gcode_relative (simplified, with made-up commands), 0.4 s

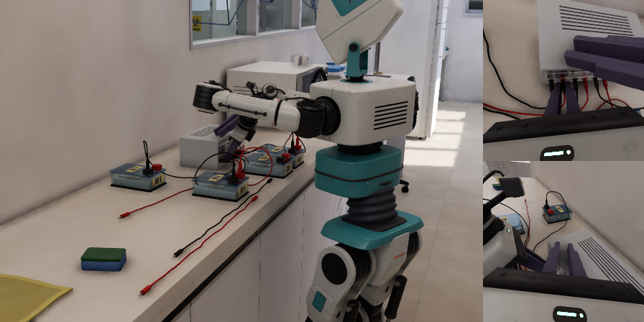R 594 122 1056, 14 85 -50, 99 -16 0, 20. L 555 110 966, 56 -2 -83, 42 -85 30, 11. Base. Camera -1060 1480 1538, 72 -64 -27, -66 -75 1

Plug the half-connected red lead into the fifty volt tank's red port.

T2 G91 G1 X0.0 Y0.0 Z0.0 A0.0 B-0.1 C0.0 S25.5
